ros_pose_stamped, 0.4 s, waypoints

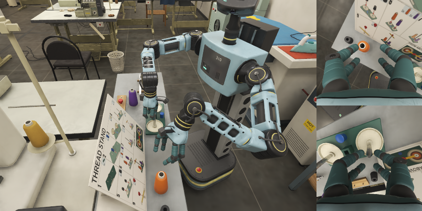R 470 3 101, -1 0 -100, 64 77 0, 20, tips 19 -18 131, 19 18 131, -19 18 131, -19 -18 131. L 542 301 191, 47 6 -88, 13 -99 0, 46, tips 19 31 131, 19 -31 131, -19 -31 131, -19 31 131. Base. Camera 725 631 754, -32 -68 -66, -91 42 1
right_pose: {position: {x: 0.4705, y: 0.0030, z: 0.1013}, orientation: {x: -0.339, y: -0.941, z: 0.000, w: 0.003}}
right_gripper: {position: 0.0201}
right_thumb: {thumb_x: 0.0186, thumb_y: -0.0181, thumb_z: 0.1311}
right_index: {index_x: 0.0186, index_y: 0.0182, index_z: 0.1310}
right_middle: {middle_x: -0.0186, middle_y: 0.0177, middle_z: 0.1309}
right_ring: {ring_x: -0.0186, ring_y: -0.0178, ring_z: 0.1309}
left_pose: {position: {x: 0.5420, y: 0.3011, z: 0.1913}, orientation: {x: -0.968, y: -0.064, z: -0.243, w: 0.016}}
left_gripper: {position: 0.0459}
left_thumb: {thumb_x: 0.0189, thumb_y: 0.0311, thumb_z: 0.1312}
left_index: {index_x: 0.0186, index_y: -0.0310, index_z: 0.1312}
left_middle: {middle_x: -0.0186, middle_y: -0.0311, middle_z: 0.1311}
left_ring: {ring_x: -0.0186, ring_y: 0.0309, ring_z: 0.1310}
base: {forward: 0.0000, left: 0.0000, turn_left: 0.000}

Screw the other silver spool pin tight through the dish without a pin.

right_pose: {position: {x: 0.4737, y: 0.0207, z: 0.1009}, orientation: {x: 0.167, y: -0.986, z: -0.001, w: 0.001}}
right_gripper: {position: 0.0207}
right_thumb: {thumb_x: 0.0186, thumb_y: -0.0180, thumb_z: 0.1311}
right_index: {index_x: 0.0186, index_y: 0.0188, index_z: 0.1312}
right_middle: {middle_x: -0.0186, middle_y: 0.0168, middle_z: 0.1306}
right_ring: {ring_x: -0.0186, ring_y: -0.0169, ring_z: 0.1305}
left_pose: {position: {x: 0.5417, y: 0.3018, z: 0.1913}, orientation: {x: -0.968, y: -0.062, z: -0.243, w: 0.018}}
left_gripper: {position: 0.0458}
left_thumb: {thumb_x: 0.0189, thumb_y: 0.0308, thumb_z: 0.1314}
left_index: {index_x: 0.0186, index_y: -0.0307, index_z: 0.1308}
left_middle: {middle_x: -0.0186, middle_y: -0.0306, middle_z: 0.1310}
left_ring: {ring_x: -0.0186, ring_y: 0.0308, ring_z: 0.1311}
base: {forward: -0.0001, left: 0.0000, turn_left: 0.000}
